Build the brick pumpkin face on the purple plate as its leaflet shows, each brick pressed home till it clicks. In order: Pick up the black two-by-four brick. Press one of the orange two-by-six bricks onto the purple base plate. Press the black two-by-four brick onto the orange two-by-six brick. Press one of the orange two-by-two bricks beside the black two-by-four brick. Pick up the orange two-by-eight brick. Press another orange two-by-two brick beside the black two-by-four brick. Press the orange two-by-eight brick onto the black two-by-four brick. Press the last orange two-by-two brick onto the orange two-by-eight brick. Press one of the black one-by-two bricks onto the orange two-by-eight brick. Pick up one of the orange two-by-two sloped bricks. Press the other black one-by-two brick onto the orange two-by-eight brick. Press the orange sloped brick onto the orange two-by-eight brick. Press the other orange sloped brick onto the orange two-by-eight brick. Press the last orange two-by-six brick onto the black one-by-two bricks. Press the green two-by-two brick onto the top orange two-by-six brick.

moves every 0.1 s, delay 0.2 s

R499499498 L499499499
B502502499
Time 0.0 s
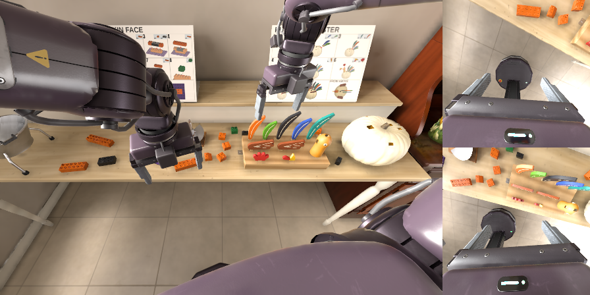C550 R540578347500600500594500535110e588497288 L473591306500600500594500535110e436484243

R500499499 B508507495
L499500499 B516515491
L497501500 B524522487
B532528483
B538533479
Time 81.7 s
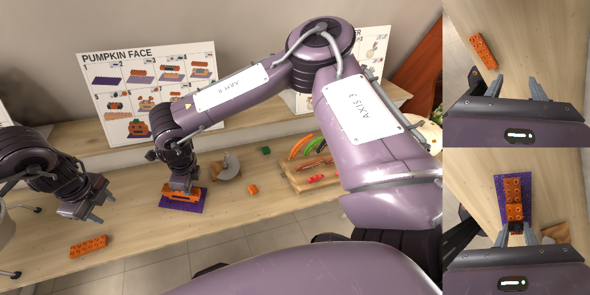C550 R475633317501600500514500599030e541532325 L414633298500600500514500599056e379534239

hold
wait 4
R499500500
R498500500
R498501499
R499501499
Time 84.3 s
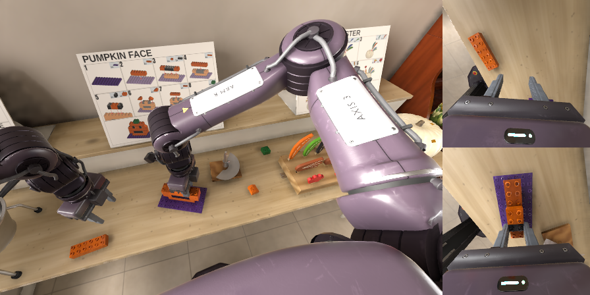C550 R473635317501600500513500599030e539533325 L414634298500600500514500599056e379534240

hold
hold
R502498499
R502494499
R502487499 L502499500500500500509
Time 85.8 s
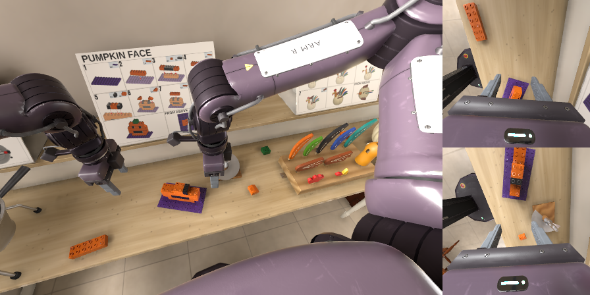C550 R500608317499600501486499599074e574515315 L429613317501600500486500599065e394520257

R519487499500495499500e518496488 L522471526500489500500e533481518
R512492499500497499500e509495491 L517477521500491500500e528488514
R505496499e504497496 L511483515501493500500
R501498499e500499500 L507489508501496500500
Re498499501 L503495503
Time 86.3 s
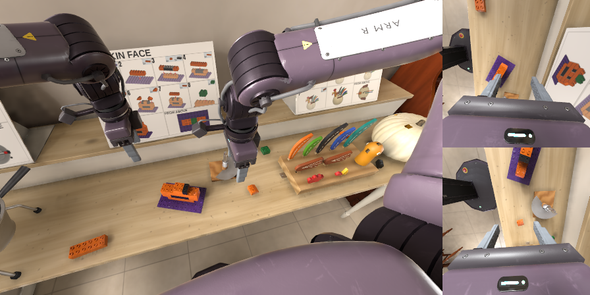C550 R512600317500600500476500597074e583512309 L441597332500600500465500594065e410511265

hold
L500499498500500500500
hold
hold
hold
R499499499 L498500498
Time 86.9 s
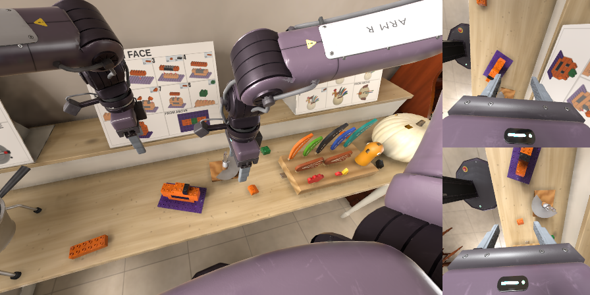C550 R512601317500600500476500597074e584512309 L442595333500600500463500593065e411511266

R498499498 L497501498
hold
hold
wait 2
B501496497
B503490493
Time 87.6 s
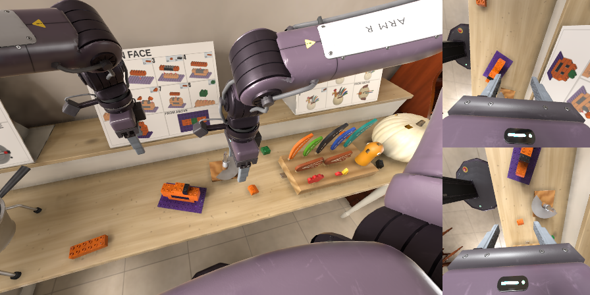C550 R511600317500600500476500597074e583512309 L442596333500600500463500593065e411511265

B504483488
B506475483
B508468478
B509462474
B510456471
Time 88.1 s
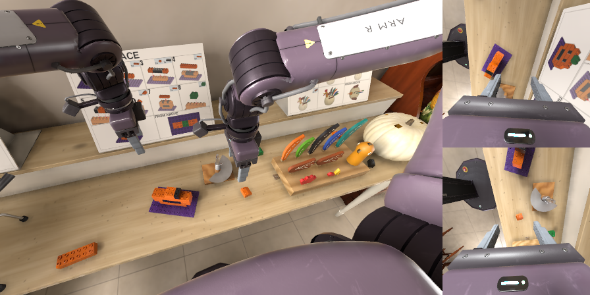C550 R512600317500600500476500597074e587512310 L442596334501600500463500593065e414511268

B512451467
B513447464
B513443461
B513440459
B514437457
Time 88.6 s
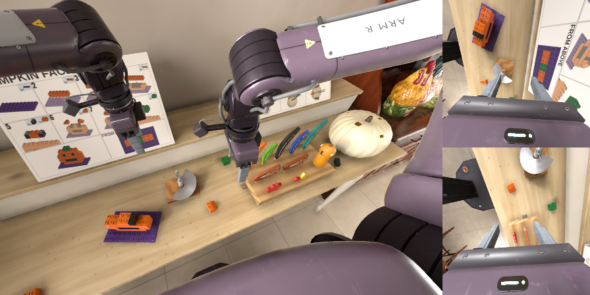C550 R512600317500600500476500597074e588512309 L442596333500600500463500593065e415511269

B514436456
B514435456
B514435456
B514436457
B514438457
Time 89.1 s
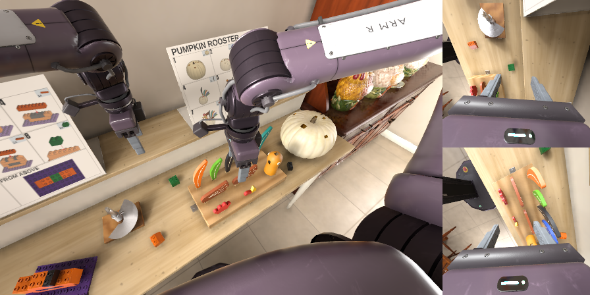C550 R512600316500600500476500597074e588512309 L442596333500600500463500593065e415511269

B514441459
B513444462
B512448465
B511453468
B510459472
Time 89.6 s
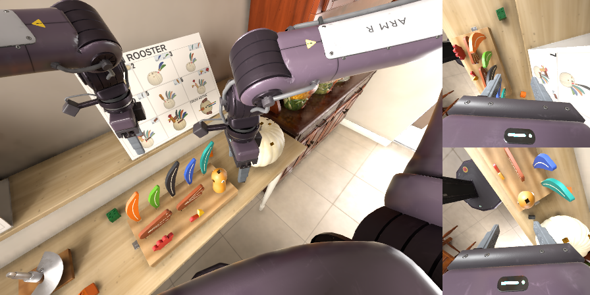C550 R511600316500600500476500597074e586512309 L442596333500600500463500593065e413511268

B508465476
B507471480
B506478485
B504485489
B502492494
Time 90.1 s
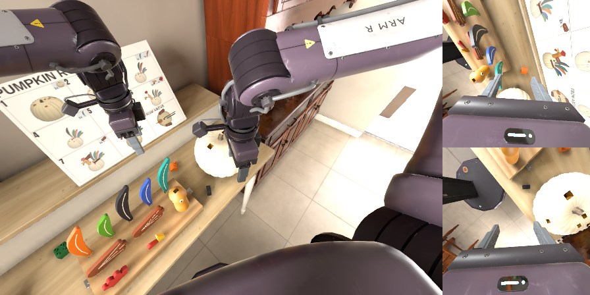C550 R511600316500600500476500597074e583512308 L441595333500600500463500593065e411511266

hold
hold
hold
hold
hold
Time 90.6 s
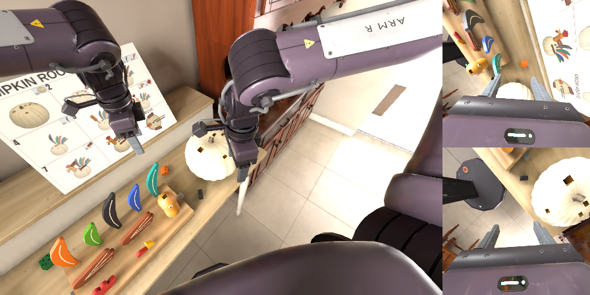C550 R511600317500600500476500597074e583512309 L441596333500600500463500593065e411511265

hold
hold
hold
L501503504
L504508510
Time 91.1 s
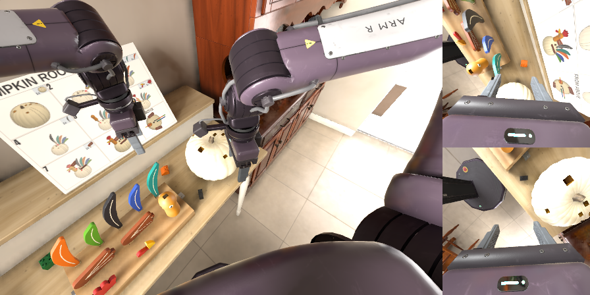C550 R511600317500600500476500597074e583512309 L442596333500600500463500593065e411511265

L507518517500501500500
L508527522
L505536516
L502542507
L500544501
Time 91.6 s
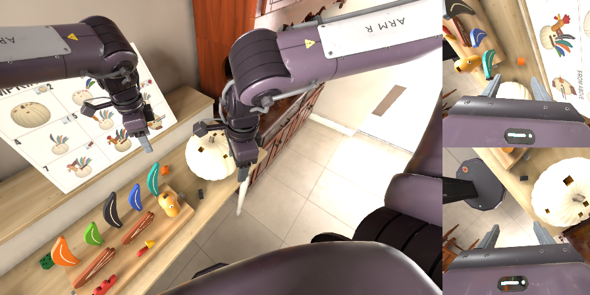C550 R511600317500600500476500597074e583512309 L445605342500600500464501593065e417519274

L500543499
L500542499
L499542499
L499539499
L500533499
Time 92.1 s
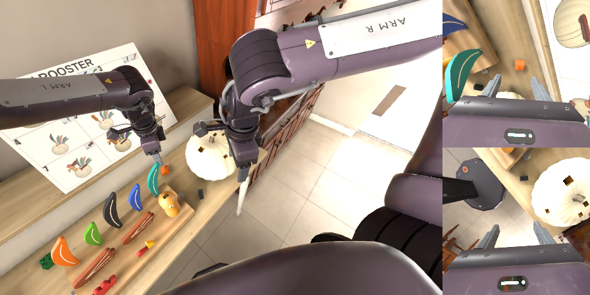C550 R511600317500600500476500597074e583512309 L445630343500600500464500593065e417532280

L500524498
L500514498
L500506499
hold
hold
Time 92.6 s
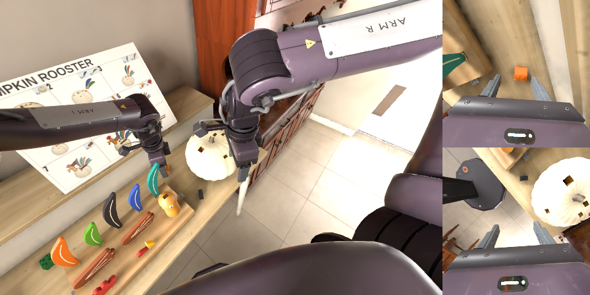C550 R512600317500600500476500597074e583512308 L445644343500600500464500593065e417539282

hold
L500506498500501500500
L500514499500502500500
L500516499
L500513499
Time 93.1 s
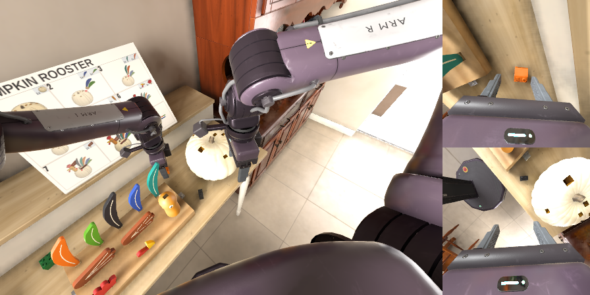C550 R511600317500600500476500597074e583512309 L445648343500600500465500594065e418541283

L500507498
hold
hold
L499500499500500500460
L499500499500500500460
L500499499500500500460
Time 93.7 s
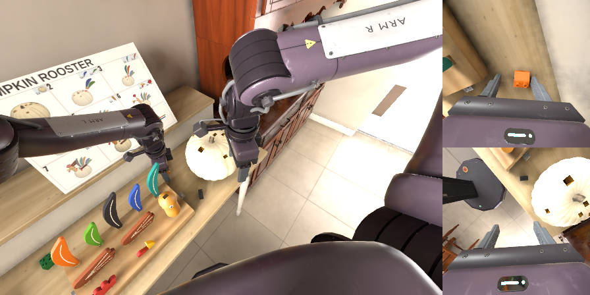C550 R511600317500600500476500597074e583512309 L445651343500600500465500594065e418543283

L500499499501500500460
L500499498501500500460
L499499498500500500465
L500498499
L500493499
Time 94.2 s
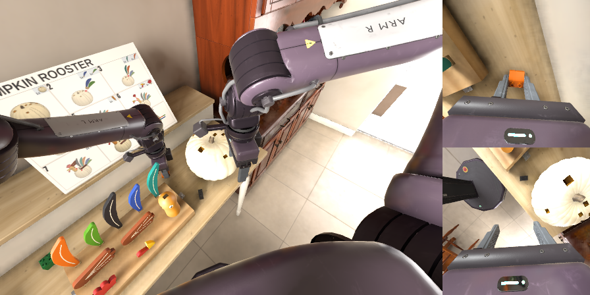C550 R511600317500600500476500597074e583512308 L445651343500600500465500594031e418543283

L500485499
L499472498
R499500498 L499459498
R494503498501500500500 L499451498
R487507498 L500447499
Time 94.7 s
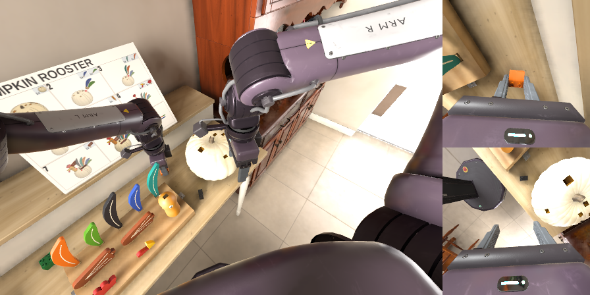C550 R511600317500600500476500597074e583512308 L445642343500600500465500594030e416536281

R475514497503501501500 L500446499
R464520496504501501500 L499447498
R458525495505500501500 L498447497
R457529495505500501500e447506515 L495449494500502500500
R464534496504501501500e452511513 L487458482500507500500
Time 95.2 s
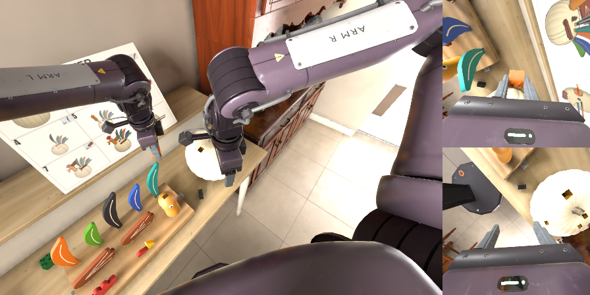C550 R499608316499600504477496597074e566513316 L445613343500600501465500594030e416520275

R473539498503501501500e460518512 L478470470500511500500
R483542500502500501500e470523512 L471484462500514500500
R490543502e478525511 L468496458499516500500
R495540503e484524509 L467500457499517500500
R498534503e487522507 L468501458499517500500
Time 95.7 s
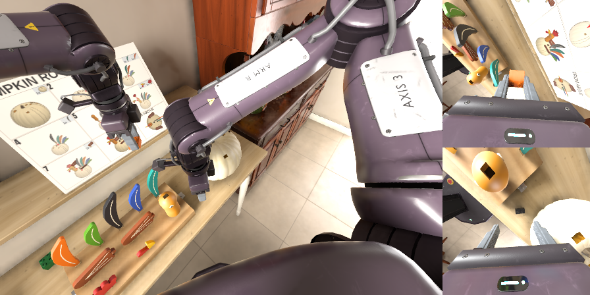C550 R484630315499600510478490597074e545523322 L434596329500600501483499599030e404510258

R500524502 L473500463499514500500
R500514500 L478500469500512500500
R501507500 L484499478500509501500
L490499486499505501500
L496500493499502500500
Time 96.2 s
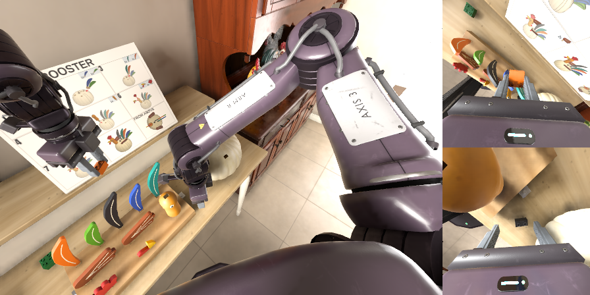C550 R482644316498599510478490597074e541530324 L419597310501600501511499599030e391510240

hold
hold
hold
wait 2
L502499500
R502499500 L503498500
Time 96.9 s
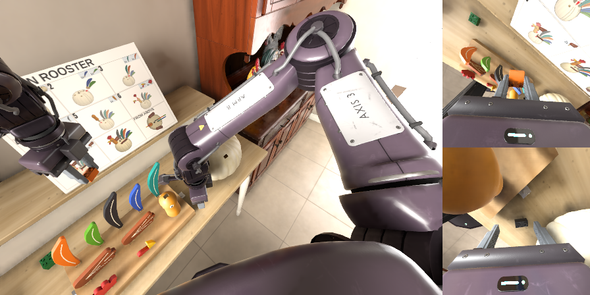C550 R482644316498599510478490597074e541530324 L417597307501600500514500599030e390510239

hold
L502499499
hold
hold
R500507499
R500515499500499500500
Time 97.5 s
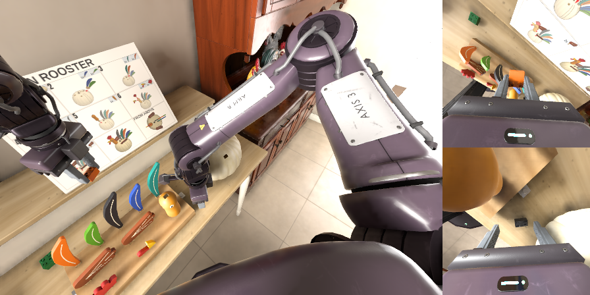C550 R483644316498599510478490597074e541530324 L418597308501600500514500599030e391510239

R500517499
R501514499
R501507499501500501500
R501501499
hold
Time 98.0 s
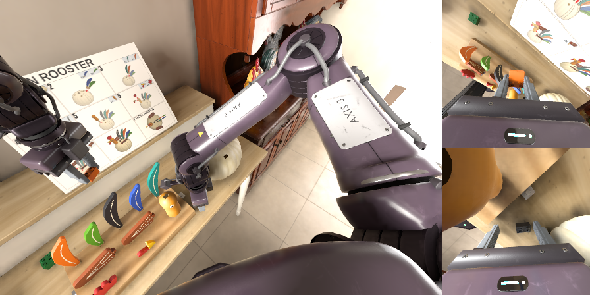C550 R482651316498599510477490597074e539535325 L418597308501600500514500599030e391510239

R501500500500500500460
R501500500500500500460
R501499499500500500460
hold
R501499499500500500460
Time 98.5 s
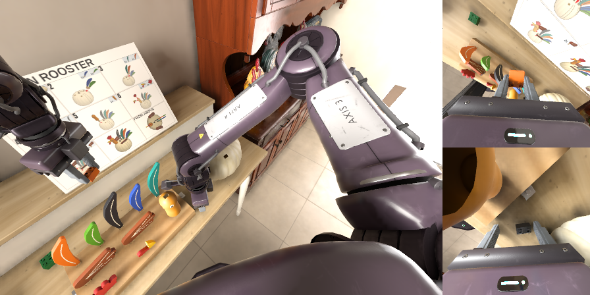C550 R482651316498599510477489597070e539535325 L418597308501600500514500599030e391510239

R501500499500500500460
R501500500500500500465
hold
R501499500
R501495499
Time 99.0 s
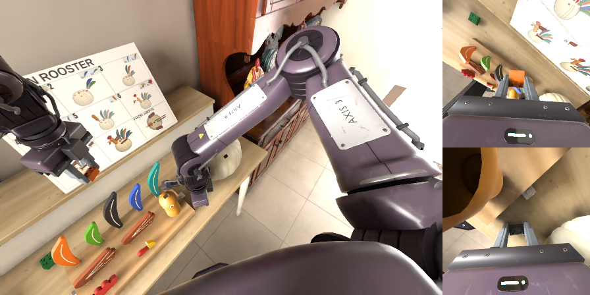C550 R482651316498599510477489597031e539535326 L418597308501600500514500599030e391510239

R501488498e502491498
R500476498500501500500e504483496
R499466496500502500500e507480495
R497459490500505500500e506478493
R495456485500509500500e502477491
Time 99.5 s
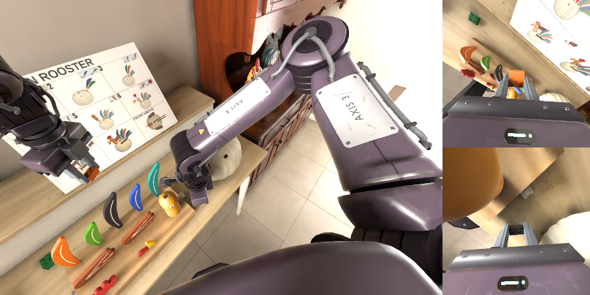C550 R482643316498599510478489597031e541528324 L418597307501600500514500599030e391510239

R493456481500511500500
R492457479500512500500
R492458479500513499500
R492459479499512499500
R493465482499510500500e496483489
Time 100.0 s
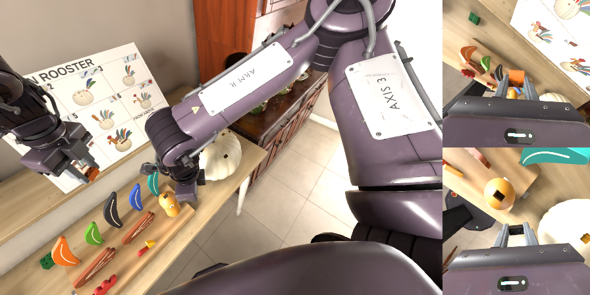C550 R478619307499599511497489599031e541517319 L418597308501600500514500599030e391510239

R495472485500509500500e496481487
R497480489500506500500e497483487
R499488493500504500500e499488491
R500494497e500494496
hold
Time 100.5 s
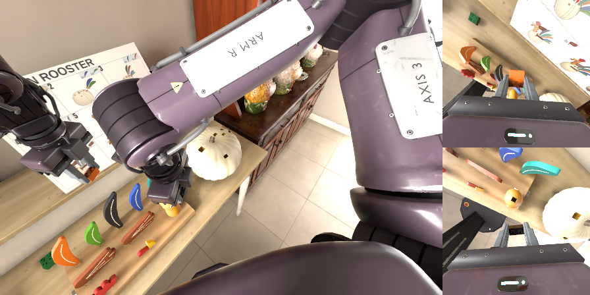C550 R475604299502599511513489599031e540507312 L418597308501600500514500599030e391510239

hold
hold
hold
B499504503
B498510507
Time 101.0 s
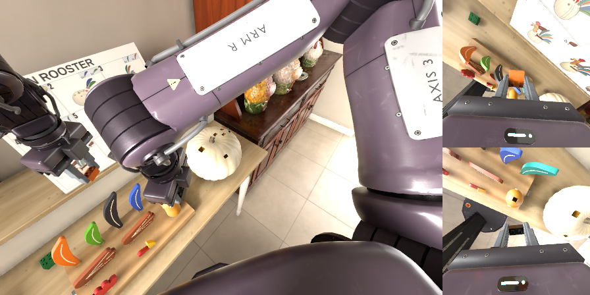C550 R475603299502599510514489598031e540507312 L418597308501600500514500599030e391510239

B496517512
B494524518
B492531523
B490536527
B488542531
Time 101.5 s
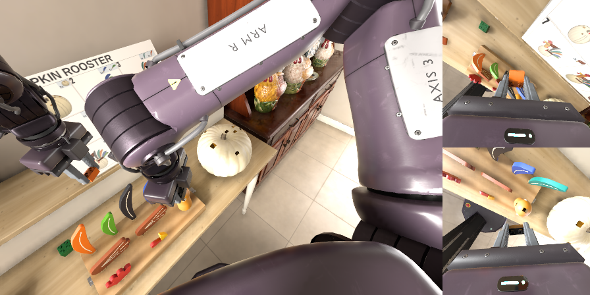C550 R474603298502599510514490598031e539507311 L418597307500600500514500599030e390510239

B487547535
B486551538
B485554541
B484557544
B483560546
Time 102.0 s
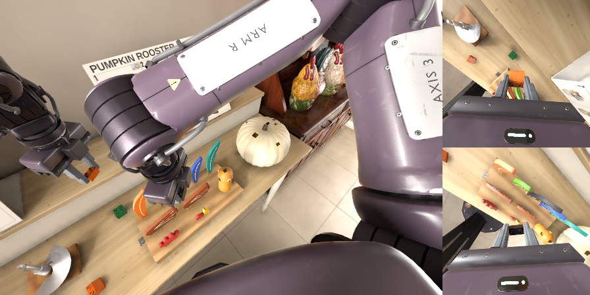C550 R475603298502599510514489598031e540507311 L418597307501600500514500599030e390510239

B482562546
B482562546
B482561547
B483561546
B483559544
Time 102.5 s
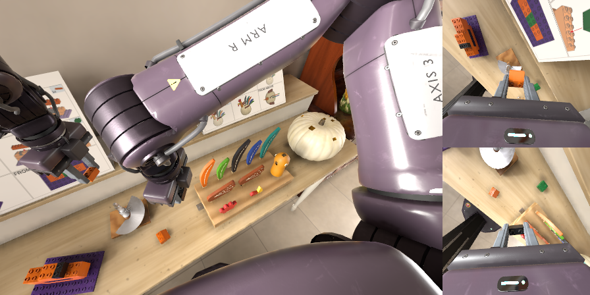C550 R475603298502599511514489598031e540507312 L418597307501600500514500599030e391510239

B484556543
B485553541
B486550538
B488546534
B489540530
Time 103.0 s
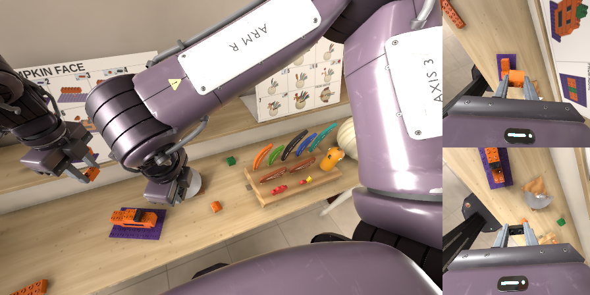C550 R475603299502599511514489598031e541507312 L418597308501600500514500599030e391510239

B491534526
B493528521
B495522516
B496515511
B498508506
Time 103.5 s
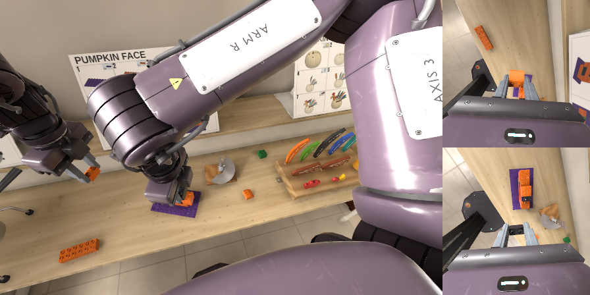C550 R475603299502599511514489598031e541507312 L418597308501600500514500599030e392510240

hold
hold
hold
hold
hold
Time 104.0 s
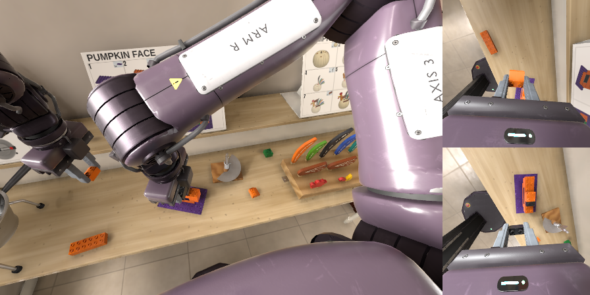C550 R475603299502599510514489598031e540507312 L418597308500600500514500599030e391510239

hold
hold
hold
L498499498
R501500500 L492499496
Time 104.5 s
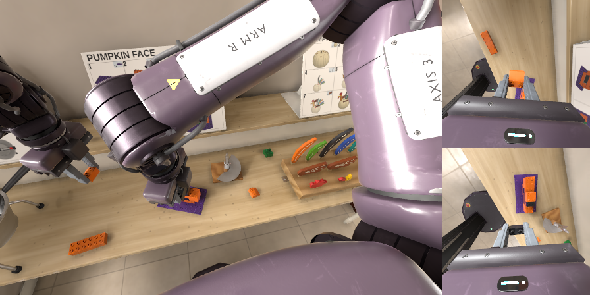C550 R475603299502599511514489598031e540507312 L418597308501600500514500599030e391510239

R496502503500500501500 L483499492500499500500
R491506508 L476500490
R483511517499501502500 L476500490500499500500
R474516525498501504500 L479500491500498500500
R471522531498501505500 L485499494
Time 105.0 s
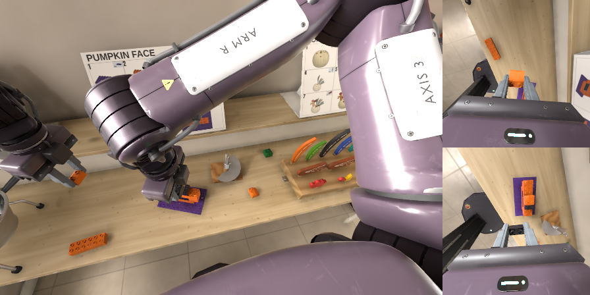C550 R470606303500600510515490598031e537509313 L408597304501600500513500599030e387512233

R472527532499501506500e483521508 L490499496
R479535526499501506500e486523509 L496499497
R488540518499501505500e489526510
R497536509500501504500
R503528503500501503500
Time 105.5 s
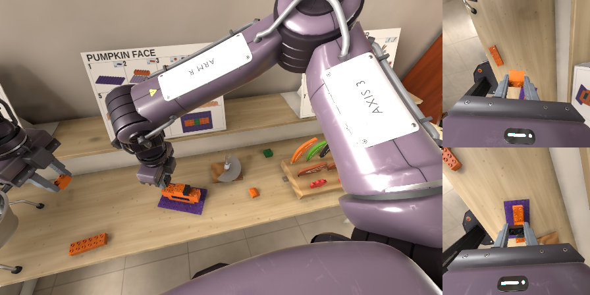C550 R457623318492600506518495598031e530521318 L403597302501600500511500599030e386514230

R505518499
R504509498
R502504499
hold
hold
